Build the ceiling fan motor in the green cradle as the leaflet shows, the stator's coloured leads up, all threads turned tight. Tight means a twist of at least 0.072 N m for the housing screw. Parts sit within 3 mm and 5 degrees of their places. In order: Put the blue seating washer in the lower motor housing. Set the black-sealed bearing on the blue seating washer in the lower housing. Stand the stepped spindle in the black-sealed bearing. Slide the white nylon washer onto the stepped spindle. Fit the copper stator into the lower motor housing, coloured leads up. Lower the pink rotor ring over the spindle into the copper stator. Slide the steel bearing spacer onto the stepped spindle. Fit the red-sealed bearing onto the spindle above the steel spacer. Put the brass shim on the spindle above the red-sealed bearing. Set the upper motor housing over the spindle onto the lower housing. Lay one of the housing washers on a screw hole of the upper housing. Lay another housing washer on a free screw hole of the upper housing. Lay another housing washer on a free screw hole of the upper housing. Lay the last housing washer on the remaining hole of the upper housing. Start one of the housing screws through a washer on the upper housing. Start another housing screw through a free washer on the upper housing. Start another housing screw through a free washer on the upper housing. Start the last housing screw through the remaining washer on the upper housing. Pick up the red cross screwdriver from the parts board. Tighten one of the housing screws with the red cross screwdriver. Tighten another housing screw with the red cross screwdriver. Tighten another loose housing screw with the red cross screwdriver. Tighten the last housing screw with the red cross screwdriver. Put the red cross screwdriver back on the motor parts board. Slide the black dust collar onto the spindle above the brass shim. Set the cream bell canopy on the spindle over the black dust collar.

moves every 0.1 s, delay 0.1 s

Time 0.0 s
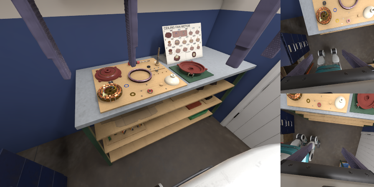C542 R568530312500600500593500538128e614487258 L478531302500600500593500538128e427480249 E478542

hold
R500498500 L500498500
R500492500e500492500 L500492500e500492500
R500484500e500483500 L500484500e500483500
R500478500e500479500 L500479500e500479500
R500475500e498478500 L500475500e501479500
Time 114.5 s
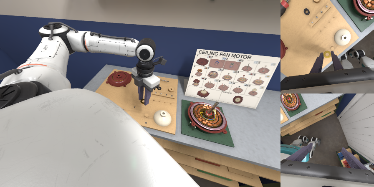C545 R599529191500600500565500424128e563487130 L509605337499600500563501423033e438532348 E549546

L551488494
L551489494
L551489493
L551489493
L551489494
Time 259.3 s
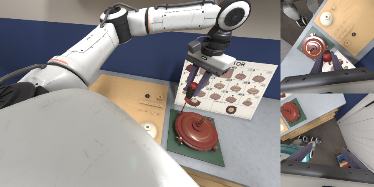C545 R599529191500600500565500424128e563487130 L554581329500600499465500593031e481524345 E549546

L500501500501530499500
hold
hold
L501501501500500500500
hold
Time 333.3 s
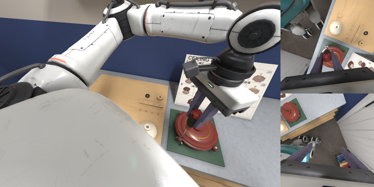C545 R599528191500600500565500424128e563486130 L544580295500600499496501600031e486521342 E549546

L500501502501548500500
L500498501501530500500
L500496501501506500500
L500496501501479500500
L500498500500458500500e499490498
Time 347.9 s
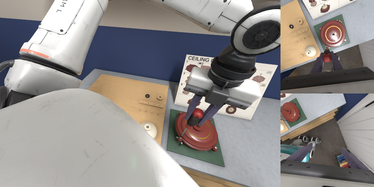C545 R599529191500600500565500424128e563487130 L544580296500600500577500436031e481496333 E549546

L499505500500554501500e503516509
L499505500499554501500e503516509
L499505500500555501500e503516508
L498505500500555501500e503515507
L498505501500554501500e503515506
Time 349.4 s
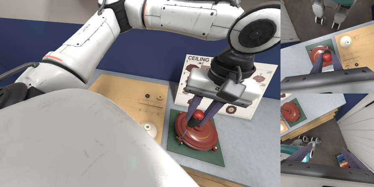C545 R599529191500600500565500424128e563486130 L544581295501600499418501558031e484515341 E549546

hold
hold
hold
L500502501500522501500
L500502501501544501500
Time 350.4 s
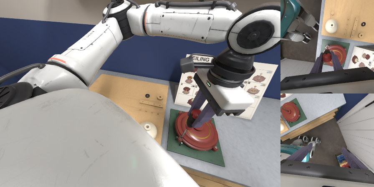C545 R599528191500600500565500424128e563486130 L544580295501600499501501600031e485520342 E549546

L499502501
hold
L499499501
L499497501501497501500
L500497501501482500500e500492498
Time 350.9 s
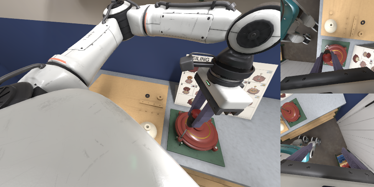C545 R599528191500600500565500424128e563486130 L544580295500600499501501600031e485520342 E549546

L500498500501465500500
L500499500500458500500
L500500500499457500500e497493499
L500500500500457500500
L500499500500457500500
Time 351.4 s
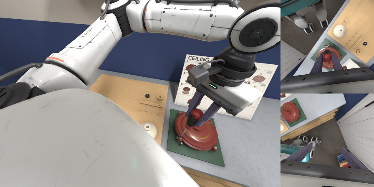C545 R599529191500600500565500424128e563486130 L544580296500600500437500578031e484515341 E549546

L500500500500457500500e498491498
L500500500500456500500
L500500500500456500500
L500500500500460500500e499492497
L500502500500476500500
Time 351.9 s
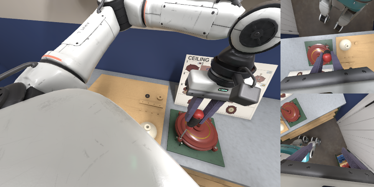C545 R599529191500600500565500424128e563487130 L544580296500600500400500505031e483511340 E549546

L500505500500495500500
L500504500500515500500
L500502501501531500500
L500502501501538500500e502506501
L500502501501539500500
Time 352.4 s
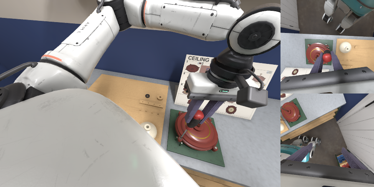C545 R599529191500600500565500424128e563487130 L544581295500600499403501523031e484513341 E549546

L500501501501539500500
L499501501501536501500
L499501501501523501500
Le500498500
hold
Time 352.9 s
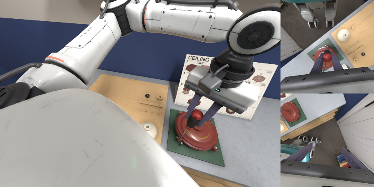C545 R599529191500600500565500424128e563486130 L544581295500600499430501571031e484516341 E549546

hold
L499495501
L499489501501497501500
L500488500501479501500e499488497
L501495499500460500500e498488497
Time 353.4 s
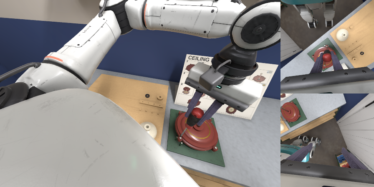C545 R599528191500600500565500424128e563486130 L544578296500600500421500561031e484514341 E549546

L501500500500452500500e497490498
L500500500500450500500
L500500499500450499500e497490497
L500499500500451499500
L500500500500450500500e497489496
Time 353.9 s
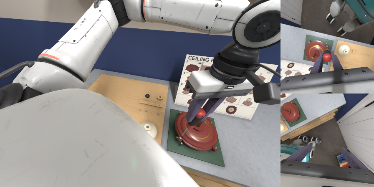C545 R599529191500600500565500424128e563486130 L544578296501600500404501472031e483508339 E549546

L500500500500450500500
L500499500500451500500e498488495
L500499500499450500500
L500500500499450500500e497488495
L500500500500450500500
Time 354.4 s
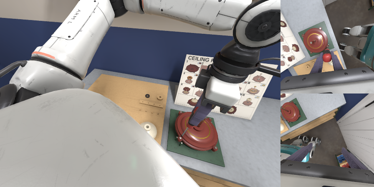C545 R599529191500600500565500424128e563486130 L544578295500600499469500405031e481502336 E549546

L500500500500450500500
L500500499500451500500e498487493
L500500500500451500500
L499499502500453500500
L496497511499465498500e485493500
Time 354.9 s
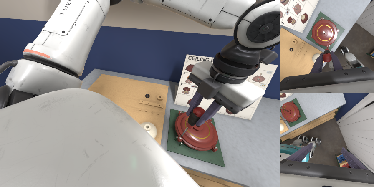C545 R599529191500600500565500424128e563487130 L544578296500600500559500419031e480496333 E549546

L492496520498479496500e473497507
L489496528497484495500
L487498532497484495500
L488500530496483495500
L490500526495483496500
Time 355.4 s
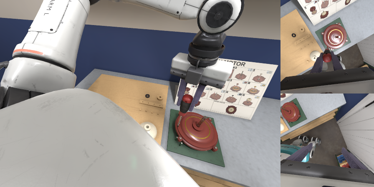C545 R599529191500600500565500424128e563487130 L538577310510599495583489446031e462498339 E549546

L491501524495484497500
L491502524494484497500
L491503525494484496500e472512504
L490503526494484496500
L490503526494484497500
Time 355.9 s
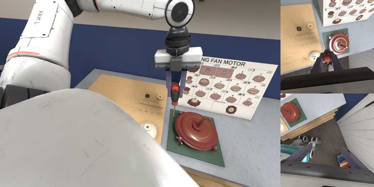C545 R599529191500600500565500424128e563487130 L533578324520597488595478476031e445506343 E549546

L490504527494483497500
L490504527494483496500e474525503
L490504528494484496500
L490505528493484497500
L490504528493484497500
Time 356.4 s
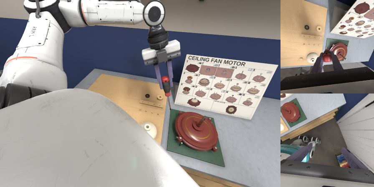C545 R599529191500600500565500424128e563486130 L527580339531594484595470510031e432518343 E549546

L490504528494484496500
L490505528494483496500
L490505527494483496500
L490505527494484496500
L491505527494484497500
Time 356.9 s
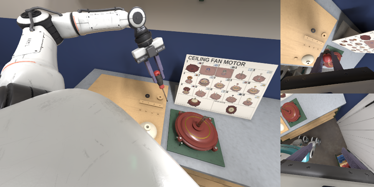C545 R599529191500600500565500424128e563486130 L521583355543589484584467543031e421527341 E549546

L491505526493484497500
L490506527492484497500
L489507528491485497500
L490508528490486497500
L490508528490486497500
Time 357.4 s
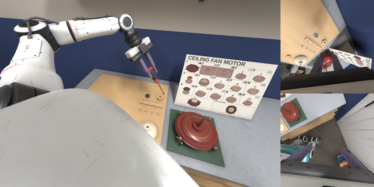C545 R599529191500600500565500424128e563486130 L516587370553583483565473571031e418531340 E549546

L489509528489486497500
L489509527489487497500
L490510527489487497500
L491510526489486497500
L491510526489486497500
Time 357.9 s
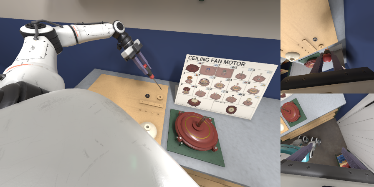C545 R599529191500600500565500424128e563486130 L510592386562576481542488590031e420533341 E549546

L491511526489487497500
L492517521491490498500e510509506
L494523514495493499500
L489526509498496500500
L483526507
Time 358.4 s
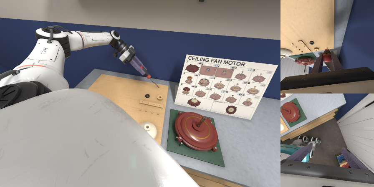C545 R599529191500600500565500424128e563487130 L505603396568571481527500596032e425537344 E549546

L481529505
L482533505e504515501
L486534504500500502500e506518502
L489533502e506517502
L492527501e505514501
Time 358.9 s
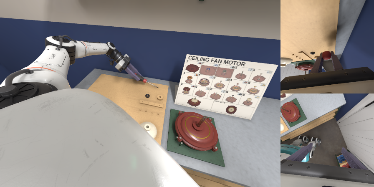C545 R599529191500600500565500424128e563486130 L496618398570569481526500597032e427545344 E549546

L495522501e506511501
L497520501e507512502
L498517501
L498511500
hold
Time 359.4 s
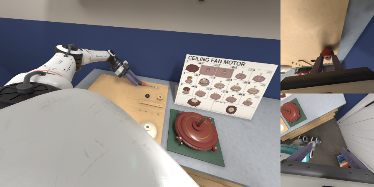C545 R599529191500600500565500424128e563486130 L495627398569570481526500596032e430550345 E549546

hold
hold
L499502501500500501517
hold
hold
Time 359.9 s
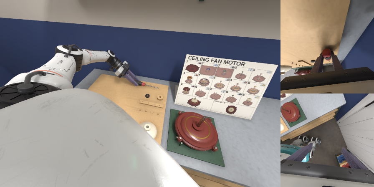C545 R599529191500600500565500424128e563486130 L495628398569569481526500596031e430551345 E549546

hold
hold
hold
hold
hold
L500498500
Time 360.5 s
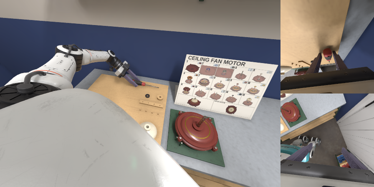C545 R599529191500600500565500424128e563486130 L494628399568570481526500597048e430550345 E549546

L500487500
L501477500500501500500
L502478497503504501500
L504485493507507503497
L504492492509510504500
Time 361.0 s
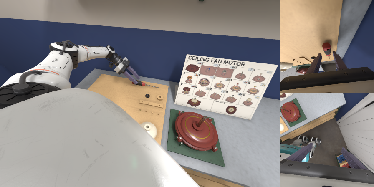C545 R599529191500600500565500424128e563486130 L495620398567572481530497595048e425545343 E549546

L505496491511512504500
L506498490511513504500
L506498490511513504500
L506498490511512504500
L506498489511512505500
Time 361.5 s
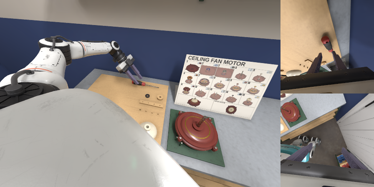C545 R599529191500600500565500424128e563486130 L498618392556581483552481583045e422543342 E549546

L506499489511513505500
L506500490510514505497
L505500490508515505500
L506500490507515505500
L506501490508515505500
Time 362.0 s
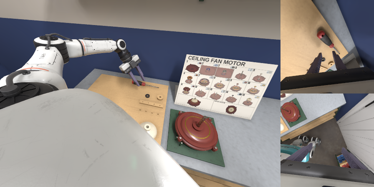C545 R599529191500600500565500424128e563486130 L501617387544589486574473562045e422541342 E549546

L505501490508515505500
L506501490508514505500
L506501489508514506497
L506502489508515506500
L507503489507515505500
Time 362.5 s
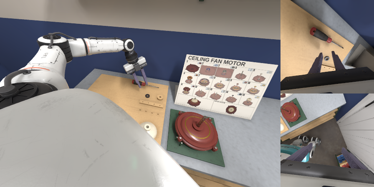C545 R599529191500600500565500424128e563486130 L505618381531595490590474534039e425541344 E549546

L507503489506515505500
L506503490506515506500
L505504491505515507500
L504504491504516507500
L504504491504516506500
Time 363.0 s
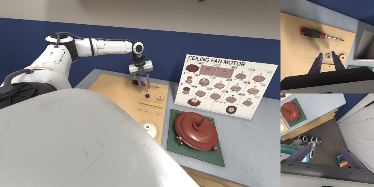C545 R599529191500600500565500424128e563486130 L508620375517598494598483503039e431541346 E549546

L505504491504516506500
L505504491504516507500
L505504492504515507500
L504504492503514506500
L503503493503512505500
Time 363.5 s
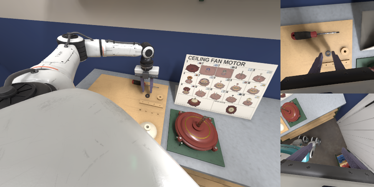C545 R599529191500600500565500424128e563486130 L511622370503600498596496472039e439542348 E549546

L502502496
L501500499500502500500
L500500500
hold
hold
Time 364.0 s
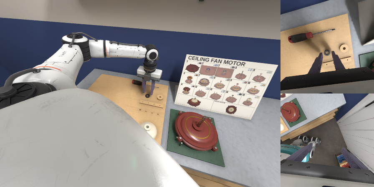C545 R599529191500600500565500424128e563486130 L511623369501600500593499464039e440542348 E549546

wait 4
L499510500
L499518500
L500517500
L500512500
hold
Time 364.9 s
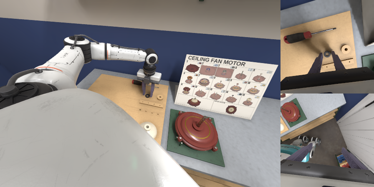C545 R599529191500600500565500424128e563486130 L511629369500600500593499464039e441544348 E549546

L499502500
L500500500500500500461
hold
hold
hold
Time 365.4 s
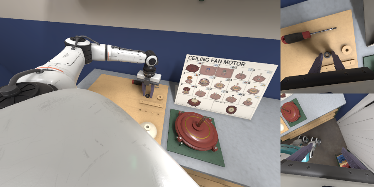C545 R599529191500600500565500424128e563486130 L511630369500600500593499464029e441544348 E549546

hold
hold
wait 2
L502490498
L505480494
L513473485
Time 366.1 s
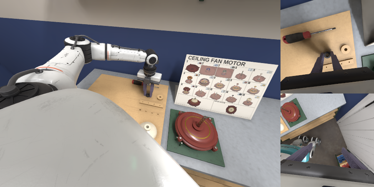C545 R599529191500600500565500424128e563486130 L512625368501600500593499464029e441543348 E549546

L522470476
L526469470500500501500e521488504
L528468468
L529470467
L530473465
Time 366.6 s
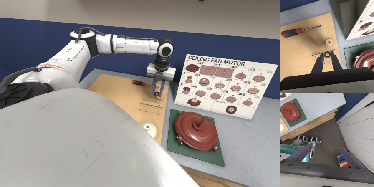C545 R599528191500600500565500424128e563486130 L526608352500600500593500464029e452538350 E549546

L532476464
L533479464
L534481463e537490496
L534482462e540489493
L534483462e541489490
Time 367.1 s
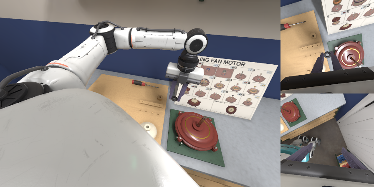C545 R599529191500600500565500424128e563486130 L545597331500600500593500464029e472533348 E549546

L534485462
L534487462
L533491462
L529497468
L522502476
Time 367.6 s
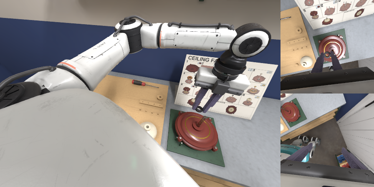C545 R599529191500600500565500424128e563486130 L563591311499600500593501464029e494530339 E549546

L511503487
L503501496
hold
hold
hold
hold
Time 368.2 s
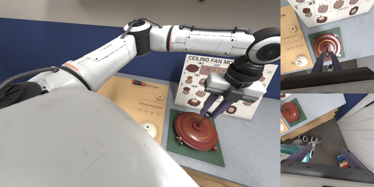C545 R599529191500600500565500424128e563486130 L566591307500600500593500464029e498530338 E549546

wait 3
L500505501
L500511501
L500514500
L501516500e499505501
L500523500e499506501
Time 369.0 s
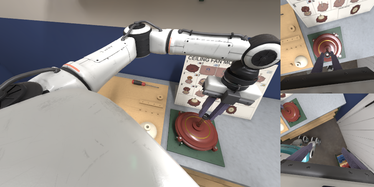C545 R599529191500600500565500424128e563486130 L566596308500600500593500464029e497533338 E549546

L500529500
L500530500
L500527500
L500520500
L500512500
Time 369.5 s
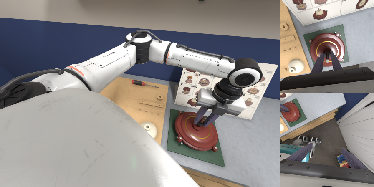C545 R599529191500600500565500424128e563486130 L566611308500600500593500464029e498539338 E549546

L500506500
hold
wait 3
L500500500500500500510
L500500500500500500507
hold
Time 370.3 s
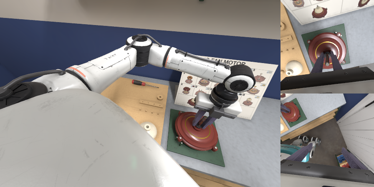C545 R599529191500600500565500424128e563486130 L566613308500600500593500464029e498540338 E549546

hold
hold
hold
L500497500
L500485500
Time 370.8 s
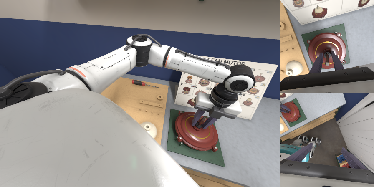C545 R599529191500600500565500424128e563486130 L566613308500600500593500464036e498540338 E549546

L500471500
L500458500
L496454500500500500503
L479464501500504500500e484481508
L461479501500509500500e468486516
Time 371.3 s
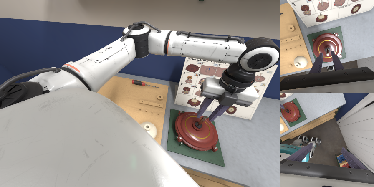C545 R599529191500600500565500424128e563486130 L562593308500600500592500461039e494530340 E549546

L451493501500512500500
L448504501500513501500
L449513501500512501500
L451519501499512501503
L452523501499512501500
